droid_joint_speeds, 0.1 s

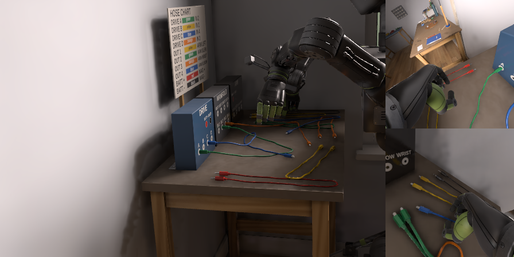R joints 114 46 -125 127 -107 100 -14, 407 -283 14, 18 1 -98, 8 -100 0, 14, tips 17 26 107, 18 67 108, 6 44 75, -10 40 65, -21 39 59. L joints 137 45 -125 126 -88 104 -17, 399 282 137, 24 0 -97, 1 -100 0, 9, tips 18 -30 107, 18 -64 108, 7 -43 74, -10 -40 66, -21 -39 59. Torso joints 256. Base. Camera 142 1651 504, 32 -91 -26, -95 -31 -7

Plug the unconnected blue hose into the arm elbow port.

[0.27, -0.08, -0.05, -0.17, 0.21, -0.06, -0.20, 0.86, 0.000, 0.000, 0.000, 0.000, 0.000, 0.000, 0.000, 0.000, 0.000, 0.000, 0.000, 0.000, 0.000, 0.000, 0.000, -0.03, 0.00, -0.02, 0.02, -0.03, -0.02, 0.03, 0.91, 0.000, 0.000, 0.000, 0.000, 0.000, 0.000, 0.000, 0.000, 0.000, 0.000, 0.000, 0.000, 0.000, 0.000, 0.000, 0.016, 0.000, 0.000, 0.00]
